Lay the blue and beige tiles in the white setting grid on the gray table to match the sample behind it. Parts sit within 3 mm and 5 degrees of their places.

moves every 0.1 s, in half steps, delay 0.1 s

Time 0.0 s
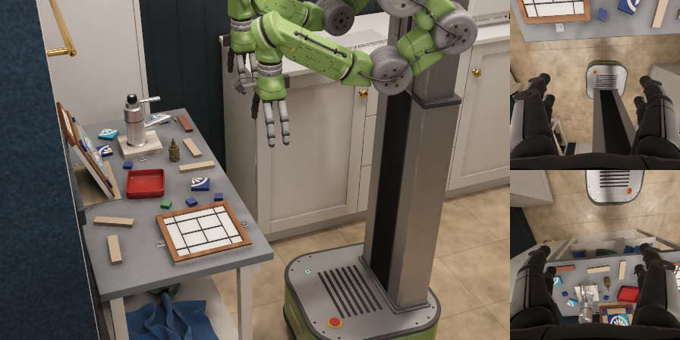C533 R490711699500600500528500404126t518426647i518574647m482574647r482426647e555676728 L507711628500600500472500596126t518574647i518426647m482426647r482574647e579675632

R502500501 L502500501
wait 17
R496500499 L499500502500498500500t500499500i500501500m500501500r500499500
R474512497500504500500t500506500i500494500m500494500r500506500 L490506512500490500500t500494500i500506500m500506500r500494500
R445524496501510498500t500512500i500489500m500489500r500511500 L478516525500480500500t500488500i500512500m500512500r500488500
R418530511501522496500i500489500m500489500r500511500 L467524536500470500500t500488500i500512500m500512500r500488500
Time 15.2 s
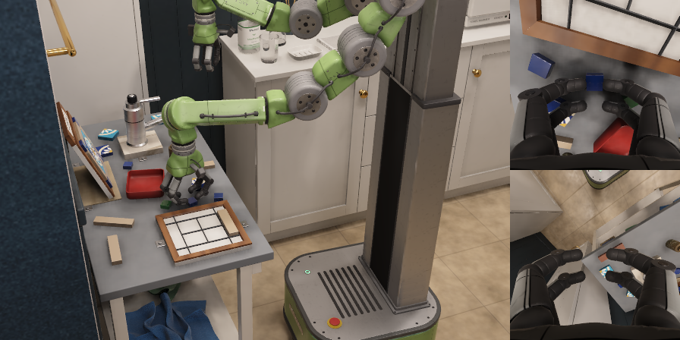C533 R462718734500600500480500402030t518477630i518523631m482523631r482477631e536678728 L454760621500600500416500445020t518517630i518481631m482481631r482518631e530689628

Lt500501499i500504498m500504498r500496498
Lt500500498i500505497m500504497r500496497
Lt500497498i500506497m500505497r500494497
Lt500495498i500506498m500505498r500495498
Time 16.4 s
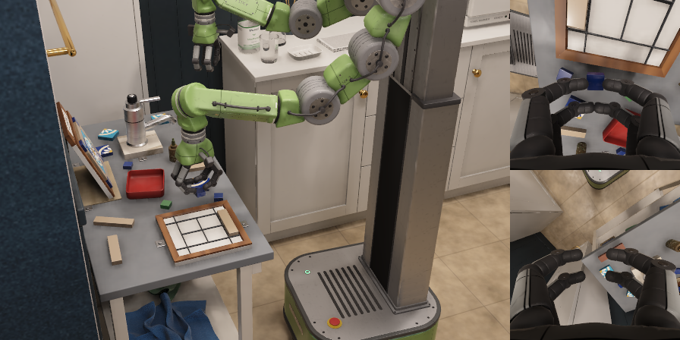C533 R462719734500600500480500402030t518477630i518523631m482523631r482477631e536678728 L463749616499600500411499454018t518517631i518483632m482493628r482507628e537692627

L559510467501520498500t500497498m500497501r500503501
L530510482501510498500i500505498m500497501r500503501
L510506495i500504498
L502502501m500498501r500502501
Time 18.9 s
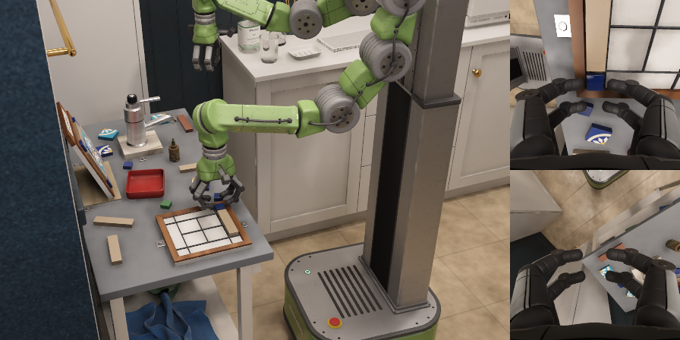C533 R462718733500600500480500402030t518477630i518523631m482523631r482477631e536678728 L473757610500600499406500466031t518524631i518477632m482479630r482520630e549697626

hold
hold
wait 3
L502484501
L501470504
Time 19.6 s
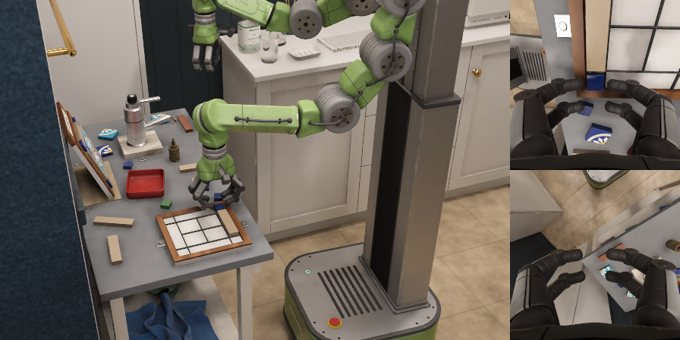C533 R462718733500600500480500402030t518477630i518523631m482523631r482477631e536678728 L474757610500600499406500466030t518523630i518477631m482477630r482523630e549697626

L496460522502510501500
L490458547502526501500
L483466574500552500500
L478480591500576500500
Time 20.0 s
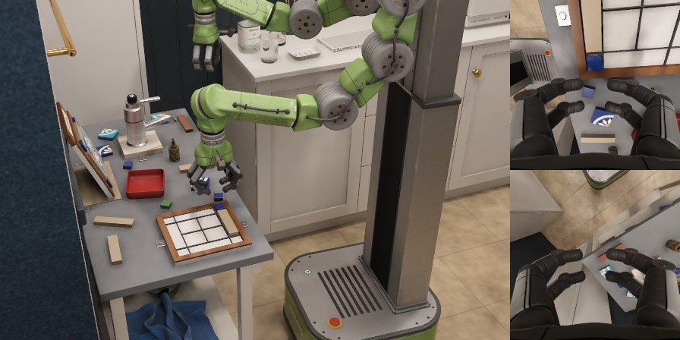C533 R462718733500600500480500402030t518477630i518523631m482523631r482477631e536678728 L472749617500600500402500479030t518523630i518477631m482477630r482523630e548696627

L476492597500588500500
L478500596500590500500
L478502591502592501500
L478506589502592501500
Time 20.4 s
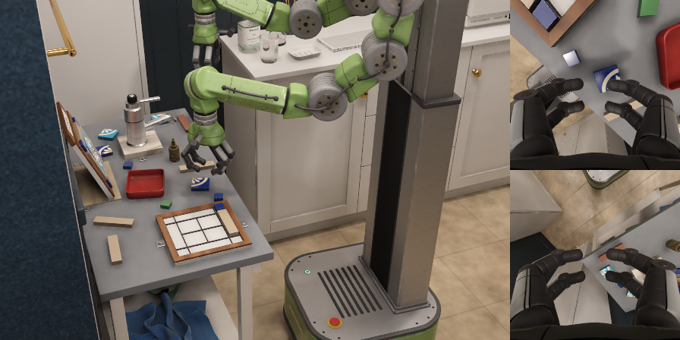C533 R462718734500600500480500402030t518477630i518523631m482523631r482477631e536678728 L466748638500600499409501542030t518523630i518477631m482477630r482523630e544693634

L479510588502592501500
L482514584502590501500
L487516567502574501500
L491516545502552501500
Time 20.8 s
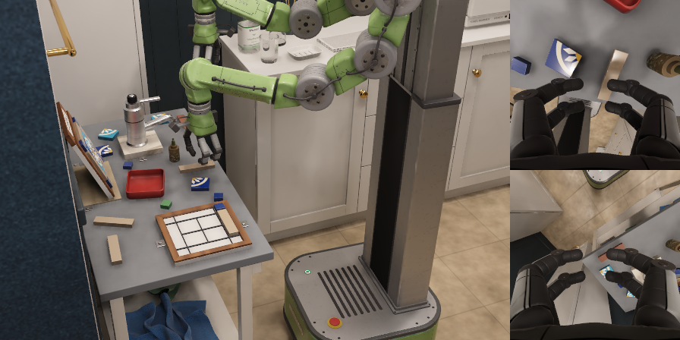C533 R462718734500600500480500402030t518477630i518523631m482523631r482477631e536678728 L461750656501600499455501589030t518523630i518477631m482477630r482523630e537689640

L496510522501526502500
L500502506501508502500
hold
hold
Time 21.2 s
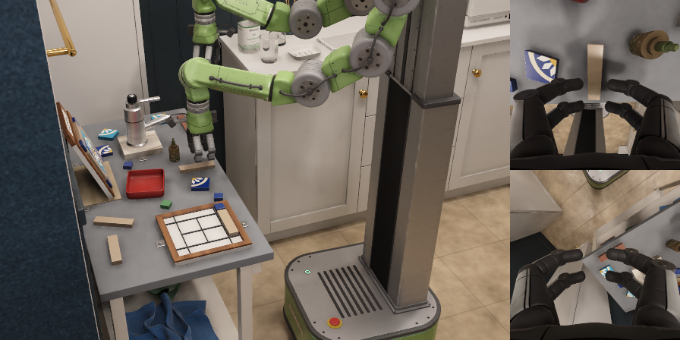C533 R462718734500600500480500402030t518477630i518523631m482523631r482477631e536678728 L460752661500600499471500596030t518523630i518477631m482477630r482523630e535688643

hold
hold
L501500496
hold
hold
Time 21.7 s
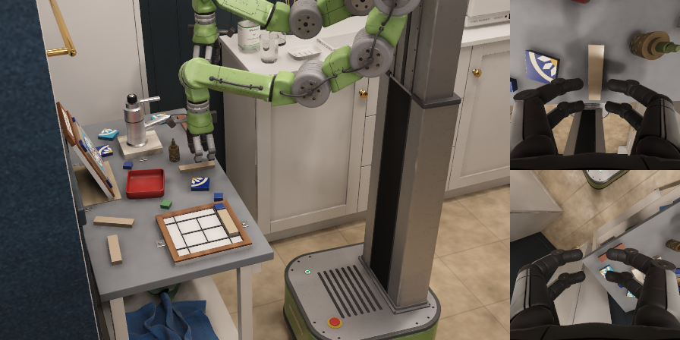C533 R462718734500600500480500402030t518477630i518523631m482523631r482477631e536678728 L460752661500600500471500596030t518523630i518477631m482477630r482523630e536689643

hold
L502520499500502500500
L502540501
L502538501
L501522498
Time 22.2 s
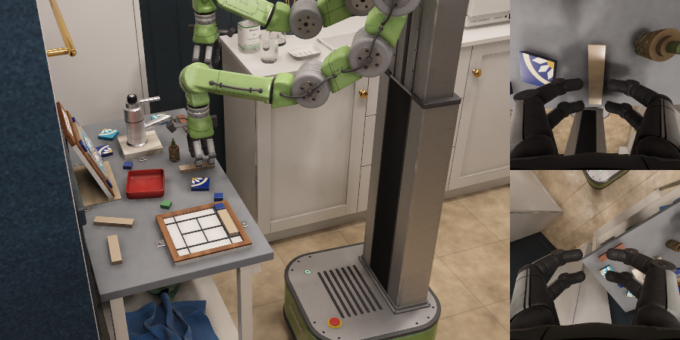C533 R462718734500600500480500402030t518477630i518523631m482523631r482477631e536678728 L460757661500600500472500596030t518523630i518477631m482477630r482523630e535689643

hold
L502500499
hold
hold
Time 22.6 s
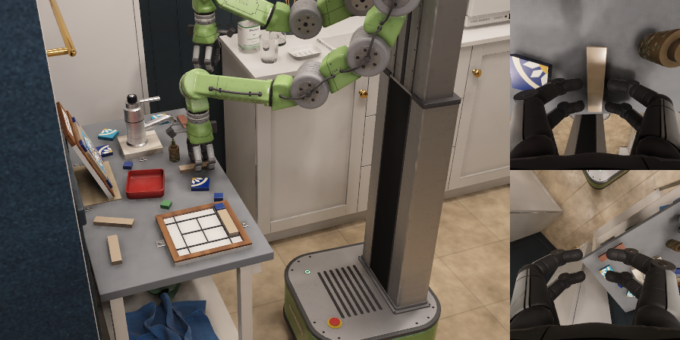C533 R462718734500600500480500402030t518477630i518523631m482523631r482477631e536678728 L460760661500600500472500596030t518523630i518477631m482477630r482523630e535689643

L502500499t500496500i500503500m500503500r500497500
Lt500494500i500505500m500505500r500495500
Li500505500
Li500505500m500505500r500495500
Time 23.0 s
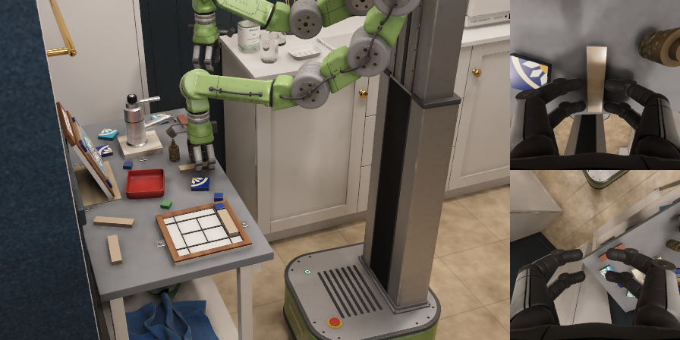C533 R462718734500600500480500402030t518477630i518523631m482523631r482477631e536678728 L460760661500600500472500596023t518519630i518480631m482480630r482520630e535690643

Lt500498500i500505500m500505500r500495500
hold
L502500499t500500499i500504498m500504498r500496498
Lt500499498i500505497m500505497r500495497
Li500506496m500506496r500494496
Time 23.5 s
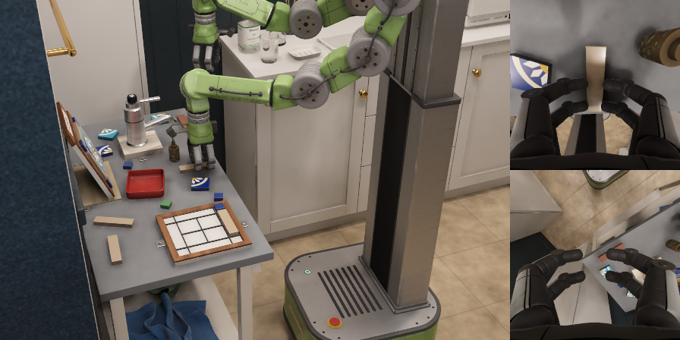C533 R462718734500600500480500402030t518477630i518523631m482523631r482477631e536678728 L460760661500600500472500596018t518518631i518483631m482483631r482517631e535689643

L502498501t500497498i500506497m500507496r500492496
L502488501i500507497
L501474496t500496498m500508496r500490496
L501460482t500495498i500508496m500509496r500490495
L505452462t500495497i500509495m500510495r500489494
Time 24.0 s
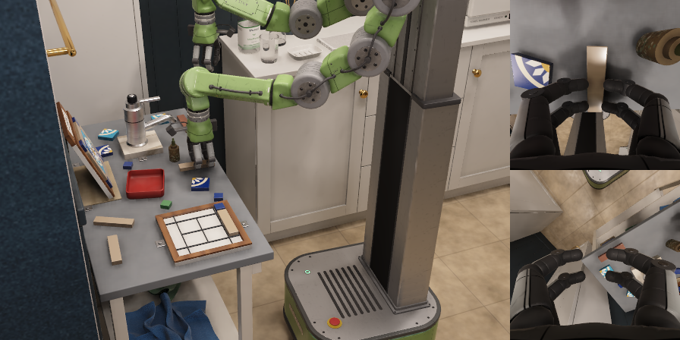C533 R462718734500600500480500402030t518477630i518523631m482523631r482477631e536678728 L460758660500600500472500596018t518518630i518484630m482484630r482518630e535689643

L506454429500498500500t500494497i500510495r500488494
L508464402i500511494m500511494r500487493
L508478388501496498500t500493496m500512494r500486493
L507488383i500512493m500513493r500485492
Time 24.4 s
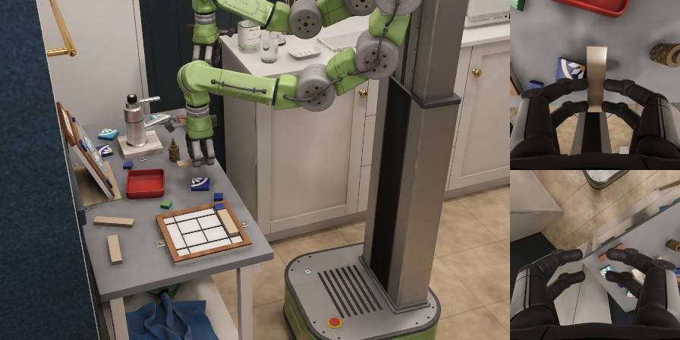C533 R462718734500600500480500402030t518477630i518523631m482523631r482477631e536678728 L461749647499600500471500596018t518518630i518484630m482484630r482518630e538689637

L507494383500496500500t500492496i500513493
L506500385498496499500t500492495i500514492m500515492r500484491
L506504385498496499500t500491495i500515492r500483491
L507510390500496500500m500516491r500482490
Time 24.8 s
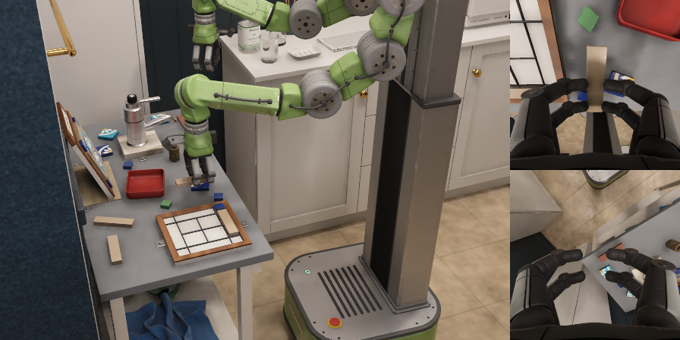C533 R462718733500600500480500402030t518477630i518523631m482523631r482477631e536678728 L462748622500600500468500595018t518518630i518484630m482484630r482518630e539689629

L507514410500496500500t500490494i500516491m500517490r500482489
L504514437498496501500
L503508470
hold
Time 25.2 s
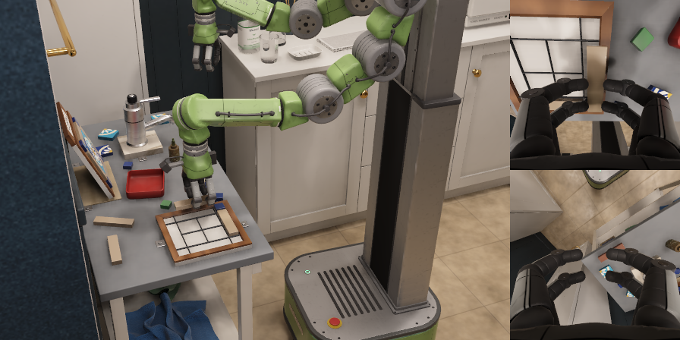C533 R462718733500600500480500402030t518477630i518523631m482523631r482477631e536678728 L463750602500600501465499594018t518518630i518484630m482484630r482518630e538688621

L502498501
hold
hold
hold
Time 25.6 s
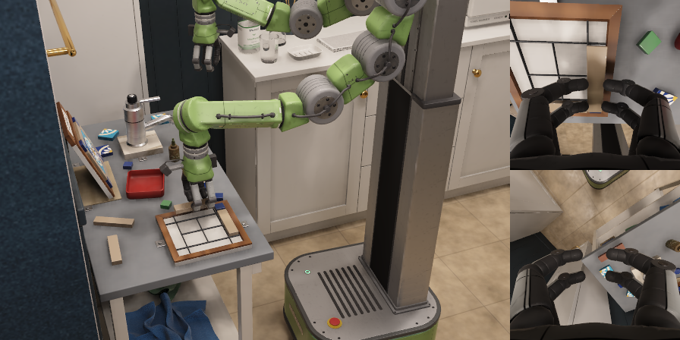C533 R462718734500600500480500402030t518477630i518523631m482523631r482477631e536678728 L463751601500600500465500594018t518518630i518484630m482484630r482518630e538688621

hold
L501498502
hold
hold
hold
